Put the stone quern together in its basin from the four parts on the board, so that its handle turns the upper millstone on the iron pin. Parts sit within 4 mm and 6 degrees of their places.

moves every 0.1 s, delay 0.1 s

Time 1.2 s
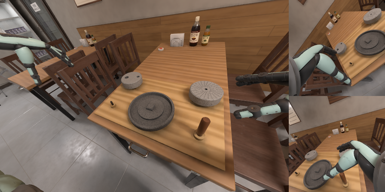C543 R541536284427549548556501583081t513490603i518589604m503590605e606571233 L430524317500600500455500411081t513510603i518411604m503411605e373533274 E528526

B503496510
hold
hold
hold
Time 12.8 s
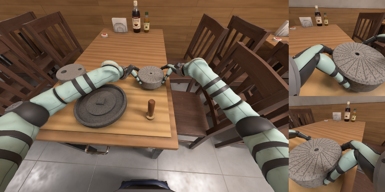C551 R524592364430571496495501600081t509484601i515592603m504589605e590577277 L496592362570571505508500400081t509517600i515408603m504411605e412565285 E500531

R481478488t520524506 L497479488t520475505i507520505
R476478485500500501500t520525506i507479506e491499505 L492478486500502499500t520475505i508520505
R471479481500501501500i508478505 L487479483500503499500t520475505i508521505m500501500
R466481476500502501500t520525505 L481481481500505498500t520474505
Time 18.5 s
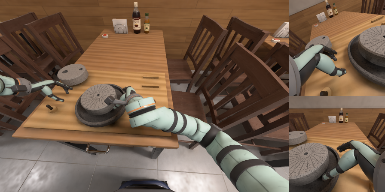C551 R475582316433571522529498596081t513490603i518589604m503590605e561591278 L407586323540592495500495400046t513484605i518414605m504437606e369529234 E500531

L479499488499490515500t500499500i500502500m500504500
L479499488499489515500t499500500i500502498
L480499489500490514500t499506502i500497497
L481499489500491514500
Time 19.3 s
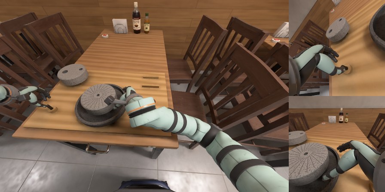C551 R475582316433571522529498596081t513490603i518589604m503590605e561591278 L389588316503600500528499404031t513480604i517431606m504441605e373513228 E500531

Lt501490498i500505499m500504499
Lt502474491i500513497m500509497
Lt500501500i500502500m500501500
Li500501501m500497501
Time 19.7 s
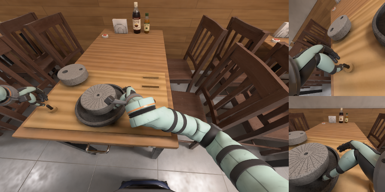C551 R475582316433571522529498596081t513490603i518589604m503590605e561591278 L388588315500600500530500405008t514466601i517444604m504447604e373513228 E500531

hold
L501497498
R502498499 L501496497
hold
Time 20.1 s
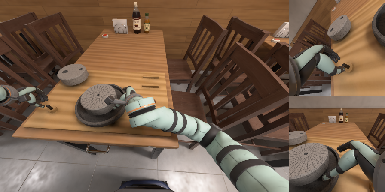C551 R475582316433571522529498596081t513490603i518589604m503590605e561591278 L388588315500600500530500405024t513479604i517442606m504442605e374513228 E500531

hold
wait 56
L501499499
L501506499
L500513499
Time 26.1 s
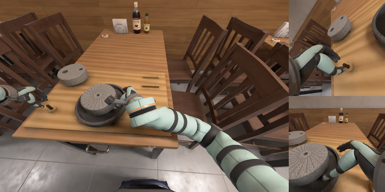C551 R475582316433571522529498596081t513490603i518589604m503590605e561591278 L388588315500600500530500405025t513479604i517442606m504442605e374512228 E500531

L499515499
L499513499
L500507498
L501501498
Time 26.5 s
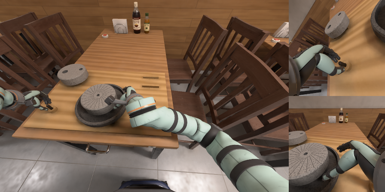C551 R475582316433571522529498596081t513490603i518589604m503590605e561591278 L388594315501600500530499405025t513479604i517442606m504442605e372517229 E500531

hold
Lt500498500i500504500m500503500
Lt500496500i500506500m500505500
Li500506500m500505500
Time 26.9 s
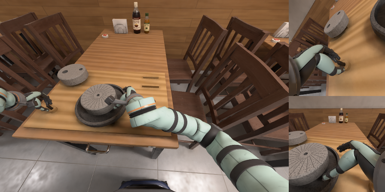C551 R475582316433571522529498596081t513490603i518589604m503590605e561591278 L388595315500600500530500405024t513479604i517442606m504442605e372518229 E500531

Lt500496501i500506500m500505500
Li500506500m500505500
Lt500496500i500506500m500505500
Lt500494500i500507500m500505500
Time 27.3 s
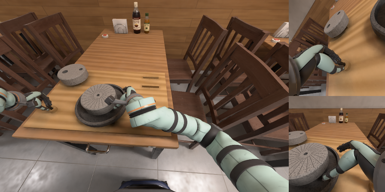C551 R475582316433571522529498596081t513490603i518589604m503590605e561591278 L388595315500600500530500405013t513475605i517450606m504449605e372518229 E500531

Lt500493500m500505500
Lt500499500i500502499m500505500
Lt500497499i500503499
Lt501492497i500509497m500501499
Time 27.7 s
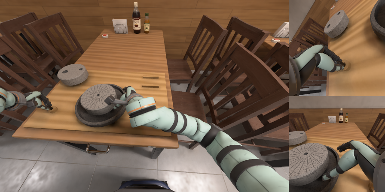C551 R475582316433571522529498596081t513490603i518589604m503590605e561591278 L388595315500600500530500405007t513473606i518452607m504454606e372518229 E500531

Lt501488496i500510497
L501497499t501490497i499510497
L501490499
L501483499
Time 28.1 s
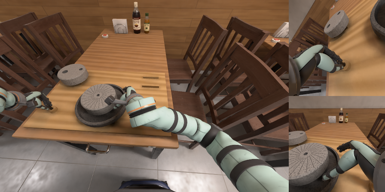C551 R475582316433571522529498596081t513490603i518589604m503590605e561591278 L388595315500600500530499405004t511471605i519453607m504456605e372518229 E500531

L502476498t503491498
L505472499
L515472500
L525473502
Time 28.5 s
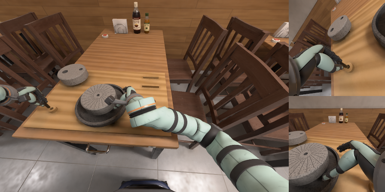C551 R475582316433571522529498596081t513490603i518589604m503590605e561591278 L389586315500600500530500405004t511471605i518453607m504456605e374511228 E500531

L534472503
L540470504
L544472504e483566531
L547477504500502500500t504491498
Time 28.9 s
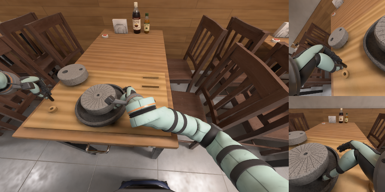C551 R475582316433571522529498596081t513490603i518589604m503590605e561591278 L403574317500600500530500405004t511471605i518453607m504456605e371519231 E500531

L553485505500504501500
L556492505500505501500
L555497505500506500500
L551500505500506500500
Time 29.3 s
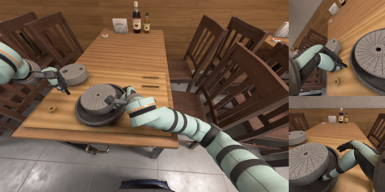C551 R475582316433571522529498596081t513490603i518589604m503590605e561591278 L425568319500600500526500403005t512471605i518452607m504456605e373539251 E500531

L543500504501505500500
L535500503501504500500
L526500501500503500500
L518499501500502499500
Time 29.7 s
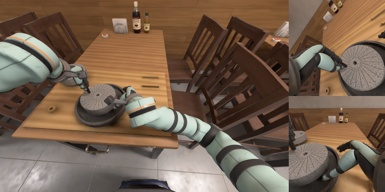C551 R475582316433571522529498596081t513490603i518589604m503590605e560591278 L444568321499600500519500402005t512471605i518452607m504456605e382543267 E500531

L510498500
hold
L501499498500501500500
hold
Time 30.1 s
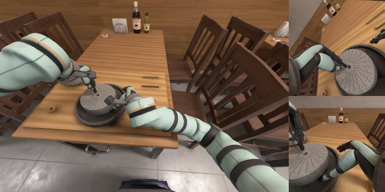C551 R475582316433571522529498596081t513490603i518589604m503590605e560591278 L448568321500600500517500401005t512471605i518452607m504456605e385544271 E500531

L501498499t504491497i499511496
hold
hold
hold
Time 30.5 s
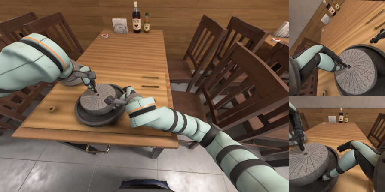C551 R475582316433571522529498596081t513490603i518589604m503590605e560591278 L448569321500600500516500401005t512472605i518453607m504456605e385544270 E500531

hold
hold
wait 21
L501499499
L500502499502500500500
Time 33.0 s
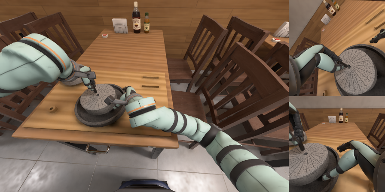C551 R475582316433571522529498596081t513490603i518589604m503590605e560591278 L448569321500600500516500401005t513472605i518453607m504456605e385544270 E500531

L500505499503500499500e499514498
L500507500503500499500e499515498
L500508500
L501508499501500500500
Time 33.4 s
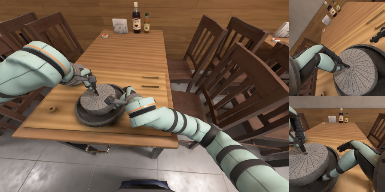C551 R475582316433571522529498596081t513490603i518589604m503590605e560591278 L448571322501600503516503401005t513472605i518453607m504456605e385548270 E500531

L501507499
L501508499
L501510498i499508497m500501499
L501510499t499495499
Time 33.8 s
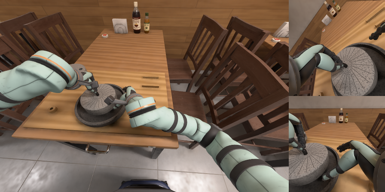C551 R475582316433571522529498596081t513490603i518589604m503590605e560591278 L448576322501600504516504401000t515467604i517459605m504455605e384551269 E500531

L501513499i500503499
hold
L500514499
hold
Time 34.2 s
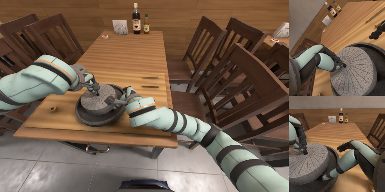C551 R475582317433571522529498596081t513490603i518589604m503590605e560591279 L448577323501600506516505401000t513466604i518459605m504456604e384552270 E500531

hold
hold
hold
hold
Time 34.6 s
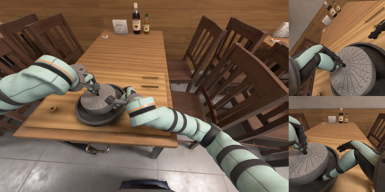C551 R475582317433571522529498596081t513490603i518589604m503590605e560591279 L448577323501600505516505401000t511464603i518456606m504455604e384552270 E500531

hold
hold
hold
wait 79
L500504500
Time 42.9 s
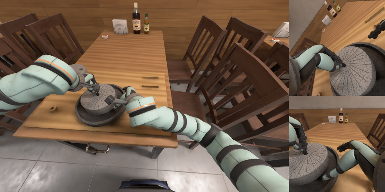C551 R475582317433571522529498596081t513490603i518589604m503590605e560591279 L448577323501600505516505401000t511464603i518456606m504455604e384552270 E500531

R499500501 L500495500
R497498504500499500500 L499488500500500499500t502502500i499501499m500497501
R494495507500497500500 L497482500500500497500t501503500i500497500
R492494509500496500500 L490486504500501493500t501510501i501487501m500490501
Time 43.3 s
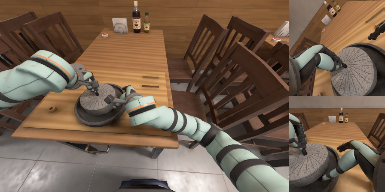C551 R474582317433571521528498596081t513490603i518589604m503590605e560590278 L448574322502600504516504401000t512465604i518458605m504456604e384549268 E500531

R490494513500495500500 L481494511501502489500t501515501i500483501m500486501e487514480
R487494519500494500500 L474500516501502486500t500519501i500480500m500483500e485520475
R485494523500493501500 L471502518501502484500t500519500i499481499m500482500
R484493525500492501500 L471501518502502484500t500519500i500481499m500482500
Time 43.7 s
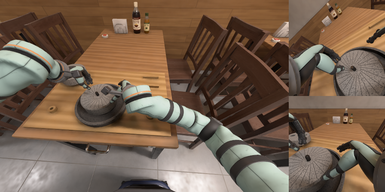C551 R469580324432571516521498598081t513490603i518589604m503590605e559585283 L441571327517598504514502401024t513479605i518442606m504442605e378552261 E500531

R483491526500492501500 L472501517502502484500t500519500i500481500m500481500
R483491526500492501500 L472501517502502484500t500519499i500484500m500481500
R483492525500492500500 L471501517502502484500t500515499i500489500m500485500
R484492524500493500500 L471502517502502484500i500492499e504524497
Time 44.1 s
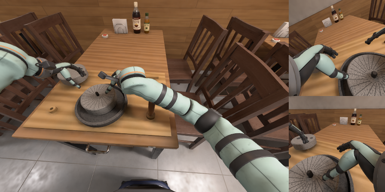C551 R461577335430571507509499600081t513490603i518589604m503590605e555576287 L429572335542591505511500401070t513502605i518418606m504419606e374559252 E500531

R485492523500494501500e486480507 L472502517501502484500e508523502
R487494519500494501500 L475502516501502486500
R490494515500495501500 L479501513502501488500
R493495511500497501500 L484500510501501490500
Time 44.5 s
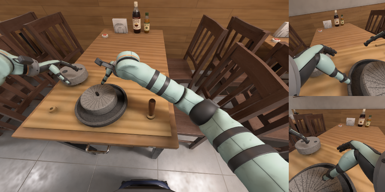C551 R454574345430571499498500600081t513490603i518589604m503590605e549568290 L417572343562578504507500400081t513510603i518411604m504410605e376567251 E500531

R495496508500498501500 L489500507500501493500
R498498504 L495499503
hold
hold
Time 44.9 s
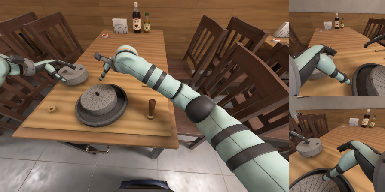C551 R451573349429571496494500600081t513490603i518589604m503590605e546564290 L412573347571570504506499400081t513510603i518411604m504410605e378569253 E500531

hold
L501499499
hold
R501499499500499500500 L501499499
R501500499 L501500499
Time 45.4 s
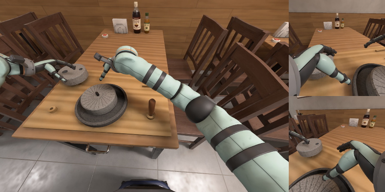C551 R451573349429570496494500600081t513490603i518589604m503590605e545565290 L412573347571571504506500400081t513510603i518411604m504410605e378569253 E500531

hold
hold
L501498499
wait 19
B500502499
B499507496
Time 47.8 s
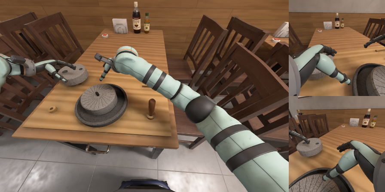C551 R451573349429570496494500600081t513490603i518589604m503590605e545565290 L412573347571571504506500400081t513510603i518411604m504410605e378570253 E500531

B498516491
B497524486
B495532481
B494540477
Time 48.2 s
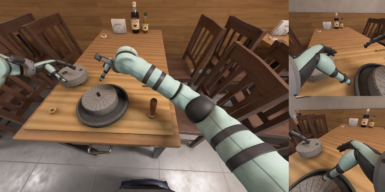C551 R451573349429570496494500600081t513490603i518589604m503590605e544565290 L411573347570571504506500400081t513510603i518411604m504410605e377570253 E500531

B494546473
B494552470
B493558467
B493562464
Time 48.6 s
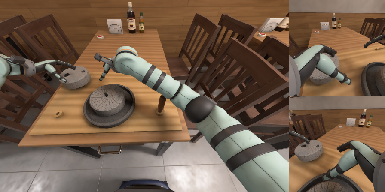C551 R451573349429570496494500600081t513490603i518589604m503590605e545565290 L411573347570571504506500400081t513510603i518411604m504410605e378570253 E500531

B492565462
B492567461
B492569460
B492570460
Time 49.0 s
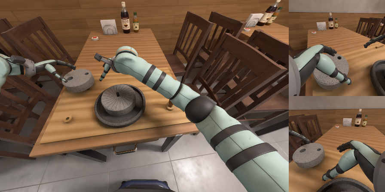C551 R451573349429571496494500600081t513490603i518589604m503590605e545565290 L412573347571571504506500400081t513510603i518411604m504410605e378570253 E500531

B492568461
R501498499 B493566462
B493564463
B493560465
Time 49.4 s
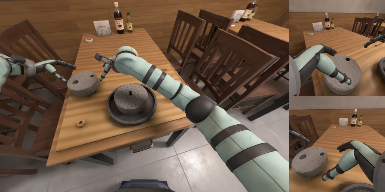C551 R451573349429571496494500600081t513490603i518589604m503590605e546565291 L412573347571571504506500400081t513510603i518411604m504410605e379570253 E500531

B493555468
B494549471
B495543475
B495536480
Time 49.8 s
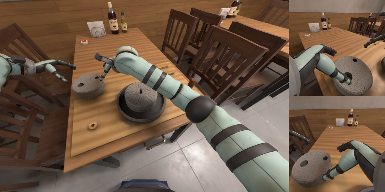C551 R452573349429571496494500600081t513490603i518589604m503590605e546565291 L412573347571571504506500400081t513510603i518411604m504410605e379570253 E500531

B496528484
B497520488
B498512493
hold
